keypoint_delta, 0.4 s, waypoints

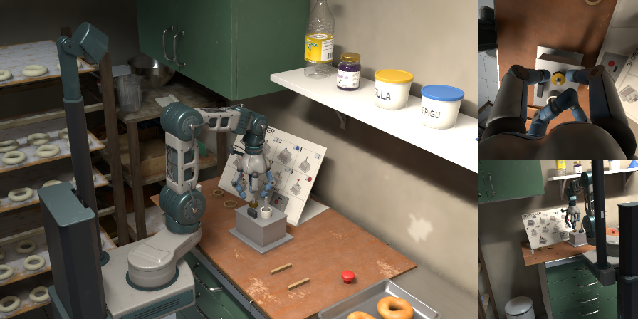R 47 954 1711, 0 100 0, 100 0 9, 46, tips 0 -33 157, 32 0 157, 0 33 158, 23 0 110. Base. Camera 1117, 0 43 90, 100 0 0

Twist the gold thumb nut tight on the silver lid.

R501497501495500503504500495t500499500i500500500m500500500 B500500500
